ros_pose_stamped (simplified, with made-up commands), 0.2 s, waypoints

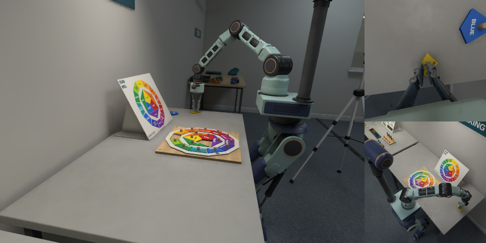R 479 -316 32, 0 -1 -100, 99 11 0, 12. Base. Camera 259 1293 427, 18 -94 -29, -98 -20 4
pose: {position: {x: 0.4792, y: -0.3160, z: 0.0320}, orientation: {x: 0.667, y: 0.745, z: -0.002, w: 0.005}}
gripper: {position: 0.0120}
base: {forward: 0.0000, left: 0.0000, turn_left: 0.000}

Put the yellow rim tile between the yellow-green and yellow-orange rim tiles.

pose: {position: {x: 0.4792, y: -0.3159, z: 0.0335}, orientation: {x: 0.667, y: 0.745, z: -0.001, w: 0.005}}
gripper: {position: 0.0005}
base: {forward: 0.0000, left: 0.0001, turn_left: 0.000}
